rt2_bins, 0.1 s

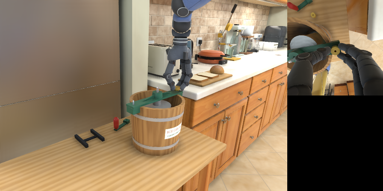R 476 -852 245, 0 1 -100, -64 -77 -1, 19, tips 0 -23 177, 15 18 178, -15 17 179. Base. Camera 290 39 513, 34 -88 -34, -93 -37 2

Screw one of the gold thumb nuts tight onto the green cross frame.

0 129 128 128 127 128 89 252 128 131 127 128 126 128 128 126 127 128 128 128
